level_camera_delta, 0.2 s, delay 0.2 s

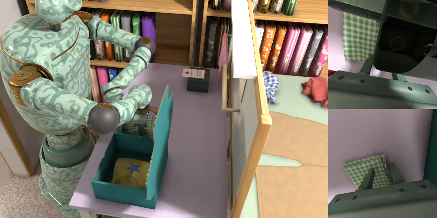R -91 920 903, 1 100 7, -16 7 -98, 45. L -186 919 918, 8 99 6, -16 8 -98, 45. Base. Camera 944, 0 66 75, 100 0 0

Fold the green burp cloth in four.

R500503501 L500502500499500499500 B500500500
